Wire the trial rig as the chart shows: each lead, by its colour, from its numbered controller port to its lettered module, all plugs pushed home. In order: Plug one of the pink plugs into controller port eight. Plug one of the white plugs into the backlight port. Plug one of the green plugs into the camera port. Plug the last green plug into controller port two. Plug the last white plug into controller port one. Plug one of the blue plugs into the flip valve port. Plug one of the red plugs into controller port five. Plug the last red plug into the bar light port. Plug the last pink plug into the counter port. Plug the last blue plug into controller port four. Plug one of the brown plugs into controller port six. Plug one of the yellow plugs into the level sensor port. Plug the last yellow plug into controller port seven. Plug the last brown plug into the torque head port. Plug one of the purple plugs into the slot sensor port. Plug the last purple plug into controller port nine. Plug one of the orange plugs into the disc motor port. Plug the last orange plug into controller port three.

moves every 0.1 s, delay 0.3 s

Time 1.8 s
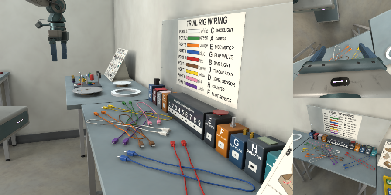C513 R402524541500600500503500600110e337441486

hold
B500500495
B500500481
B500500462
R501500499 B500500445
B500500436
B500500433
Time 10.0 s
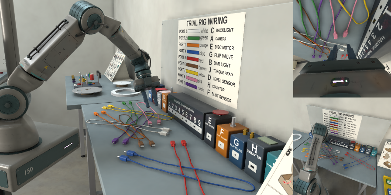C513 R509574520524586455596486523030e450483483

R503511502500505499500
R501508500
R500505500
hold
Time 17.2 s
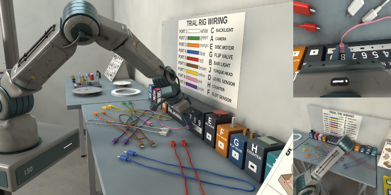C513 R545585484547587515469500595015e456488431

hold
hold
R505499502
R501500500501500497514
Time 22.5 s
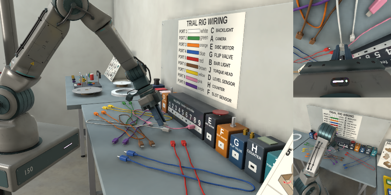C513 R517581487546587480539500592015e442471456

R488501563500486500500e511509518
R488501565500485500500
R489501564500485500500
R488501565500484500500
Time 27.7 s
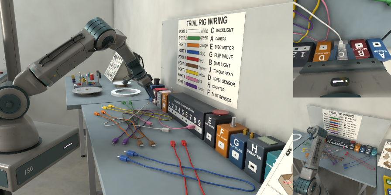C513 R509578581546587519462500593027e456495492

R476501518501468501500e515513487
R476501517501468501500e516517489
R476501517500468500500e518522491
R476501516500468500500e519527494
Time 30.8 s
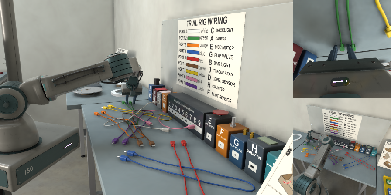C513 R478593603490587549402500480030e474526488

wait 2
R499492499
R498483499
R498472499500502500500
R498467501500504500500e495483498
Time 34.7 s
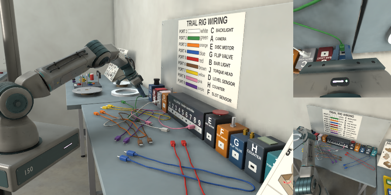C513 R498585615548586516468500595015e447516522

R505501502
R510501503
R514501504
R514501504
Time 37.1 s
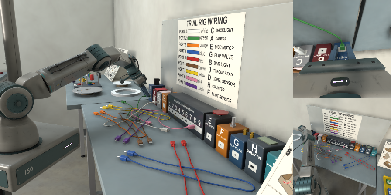C513 R502584616547587516468500595027e446520524

R486494496500478500500
R485498496500473500500
R485500496500471500500
R484501497500469500500
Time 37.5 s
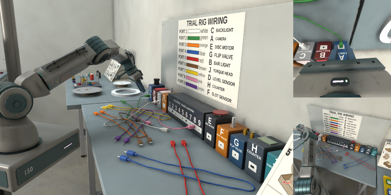C513 R496577615545587522456500590030e448511518

R483501497500469500500e521503474
R482501496500469500500
R483501496500469501500
R482501496500468501500
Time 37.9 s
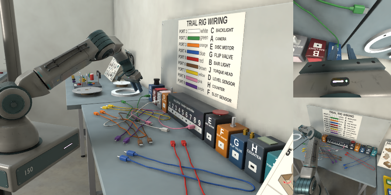C513 R490577614533587538424500565030e454506507

R482501495501468500500
R482501494501469500500
R482501494500469500500e515525491
R483501494500469500500e513528496
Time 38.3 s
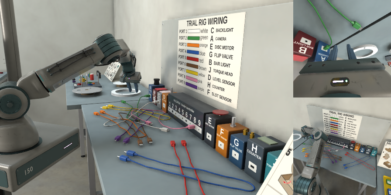C513 R482577612512587548403500525030e463510498

R483502494500469500500
R483502493500470500500
R485504494500475500500
R489507495500481500500
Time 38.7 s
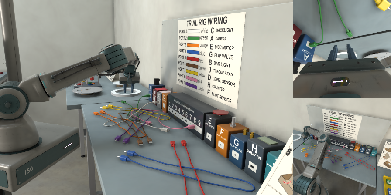C513 R475578610490587549402500480030e469520494

R493509497500488500500
R497509499500493500500
R499508499
R499507499
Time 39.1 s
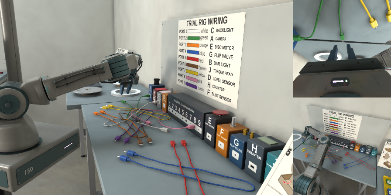C513 R469580607473587542416500446030e471527496

hold
R500501500
hold
hold
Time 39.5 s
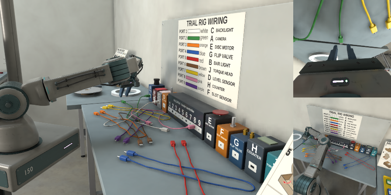C513 R468583607470587540419500441030e471530496

hold
R500508502
R501517505500501500500
R501521505e501515503
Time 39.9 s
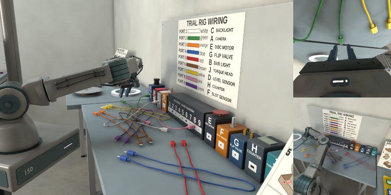C513 R468584607470587540419500441030e471530497

R500517502501501500500
R500512499
R500507499
R500504500
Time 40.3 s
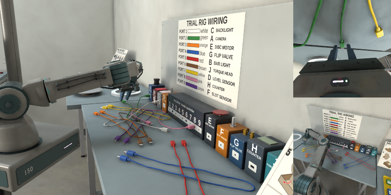C513 R468590608471587540419500442030e471533498

hold
hold
R500500500500500500470
hold
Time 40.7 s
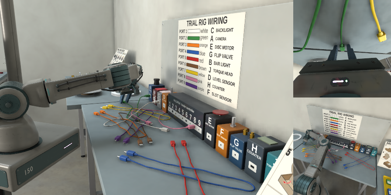C513 R468593608471586541418500442030e472535497

hold
hold
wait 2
R499492499
R498482499
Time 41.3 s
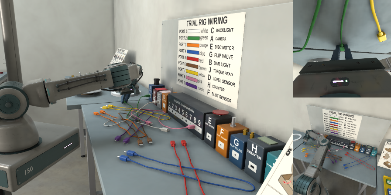C513 R468593608471586541418500442015e472535497

R499471497500502500500
R501466493499504500500
R507469485499509500500
R513477478500516500500e506476470
R521488468500523501500e508475458
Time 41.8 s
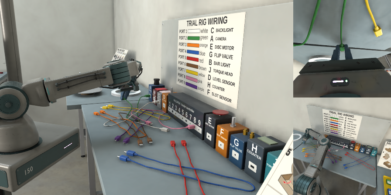C513 R468587608471586542418500443015e471531497

R526497461500528501500e505471452
R528501457500531500500e499465452
R529502455499532500500e493463457
R531501454499533500500e487460464
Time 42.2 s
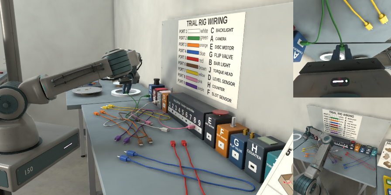C513 R473577599481587546407500462015e473521485

R532502454499533500500
R531502453500533500500
R531502453500534500500
R532501453500534501500e474465491
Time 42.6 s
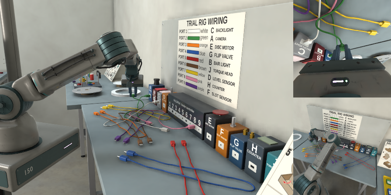C513 R485577581504587550400500508015e471505467

R532501453499533501500e476472495
R532501452499533500500e478476499
R531502453499533500500
R530505457500530500500
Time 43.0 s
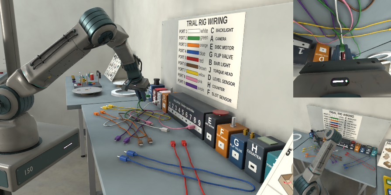C513 R499577561526586543415499553015e460488460

R529509463500527500500
R526513473499521500500
R523513484499514500500
R518512494500507500500
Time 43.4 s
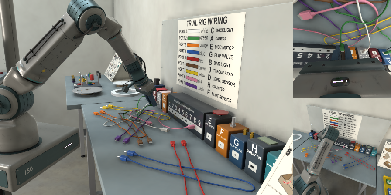C513 R512579542542587526448499585015e453480460

R513509499e511511501
R508504502
R505501501
hold
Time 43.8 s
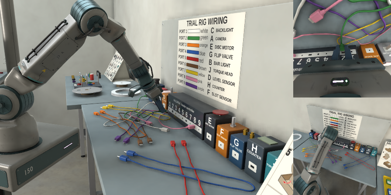C513 R521584534547587516468500595015e455483463

hold
R500500500
hold
hold
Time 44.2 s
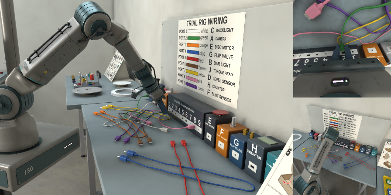C513 R524585534547587516469500595015e457485463

R501499502
R502498504
R502499504
R503500502
R504500501
R504501501
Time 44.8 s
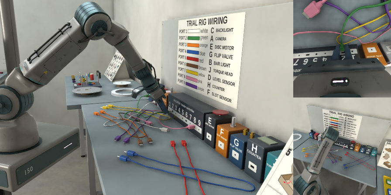C513 R524585535547587516468500595015e457485463

R504501501
R505501501
R509500503500500499500
R513500505
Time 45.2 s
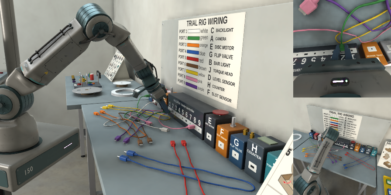C513 R526585536547587516468499595015e458486463

R513500505
R512500505
R510500504
hold
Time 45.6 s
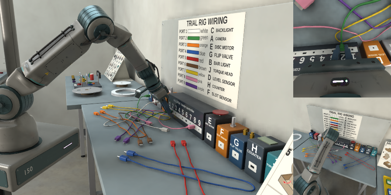C513 R528585536547587515469500595015e460488464

R510500504
hold
hold
R505500503
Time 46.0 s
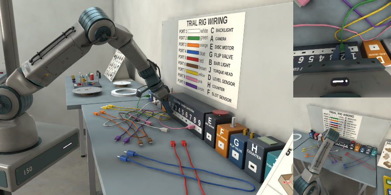C513 R529585536546588515469500595015e461489464

R502500501501500498514
R501500501501500499512
hold
hold
R499499500
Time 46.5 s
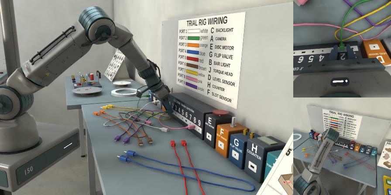C513 R530585537547587515469500595029e460489464

R496495499
R493490497
R490485494500501499500
R489483491500504500500
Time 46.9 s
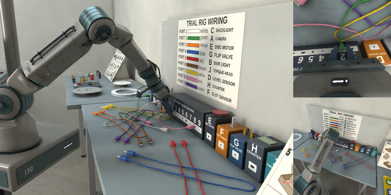C513 R529585537547587515469500595027e460488464

R489484484500510500500
R491488476500516500503e485485497
R494495468499522500500
R497500463500527500500
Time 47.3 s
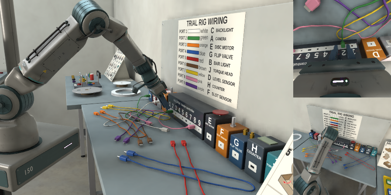C513 R525579534548587514473500596027e455483463

R497502460500531500500
R496502458500532500500
R496502459499532501500
R496503461499530501500
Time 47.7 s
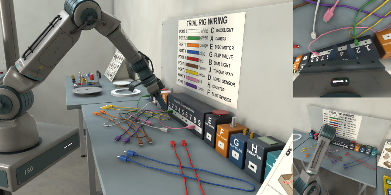C513 R523577520550586497506500600030e449478463

R496505467500525500500e502502499
R496507474500520500500
R498509484500513500500
R499510492500507500500
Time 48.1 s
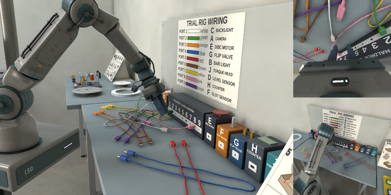C513 R521578503543587475549500587030e447476465

R499509496
R500506499
R500503500
hold
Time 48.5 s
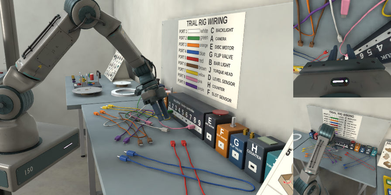C513 R520582497539587469563500578030e449477464

R500500500
hold
hold
hold
R500502497500496500495
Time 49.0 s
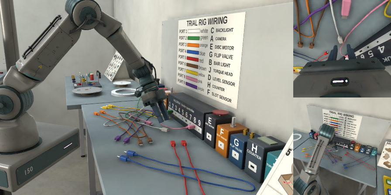C513 R520583497539587469563500578030e449478465

R500504495499491500500
R500507494500489500500
R499510495500490500500
R500513496500494500500
R500515499
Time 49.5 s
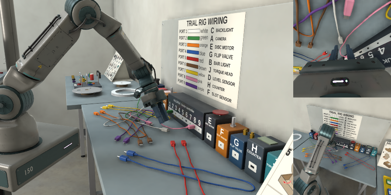C513 R520584496541586471558500582025e449477464

R500512500
R499508501
hold
R500501500
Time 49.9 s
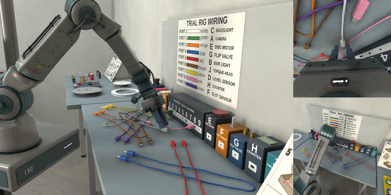C513 R520589495543586475550500587025e450478463

hold
R500500499500500500475
hold
hold
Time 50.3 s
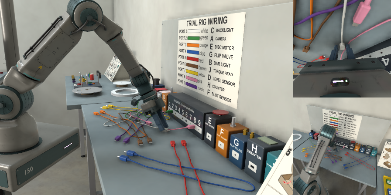C513 R520591495543586475550500587025e451479463

hold
R500500500
hold
hold
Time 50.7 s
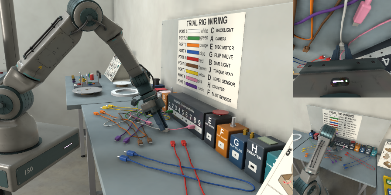C513 R520591495543586475550500587015e451479463

R498493500
R495484501
R493475503500498500500
R492471508500496500500e484486493
R493473519500491500500
R495480529500485500500
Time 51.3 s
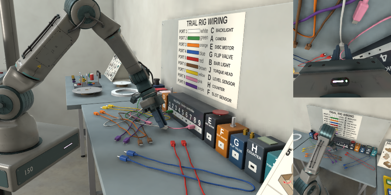C513 R519587495543586475550500587015e449477463

R496490542500478500500
R497497550500474501500
R498501555500471501500
R498502557501470500500
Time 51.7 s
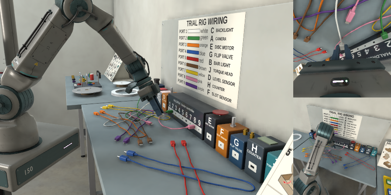C513 R516577504547586482535500594015e443472461

R499505554501472499500e517515506
R502509548501475500500
R507513537501481500500
R510514527501487500500
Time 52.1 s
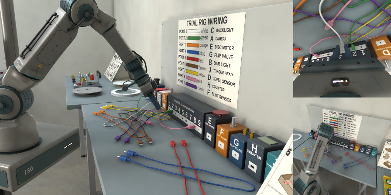C513 R515577528550587503494500600015e446475465

R512511517
R512508508500498500500
R509504503
R505501501
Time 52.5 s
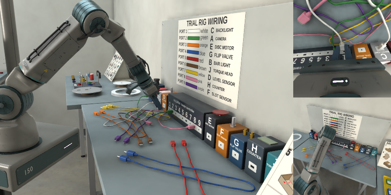C513 R518583542547587515469500595015e454483467

hold
hold
hold
hold
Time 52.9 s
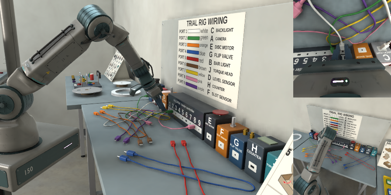C513 R522584544547587515469500595015e458487469

hold
R503499502
R506498503
R507499503
R505501502
R505501501
R505501501
